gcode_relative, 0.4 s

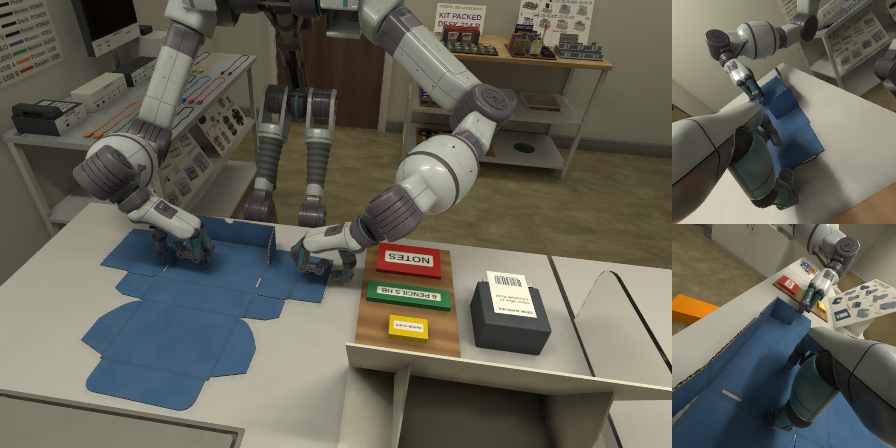R 697 -60 22, 0 0 -100, 2 100 0, 48, tips 20 9 153, 22 101 154, 9 54 91. L 683 243 17, 1 -11 -99, 4 99 -11, 26, tips 24 -26 133, 25 -90 135, 8 -55 93. Base. Camera 1353 363 681, -79 -11 -61, -16 99 3

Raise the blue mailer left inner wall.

T1 G91 G1 X0.0 Y0.0 Z0.0 A0.0 B0.0 C0.0 S49.7
T2 G91 G1 X-0.9 Y-10.3 Z-16.4
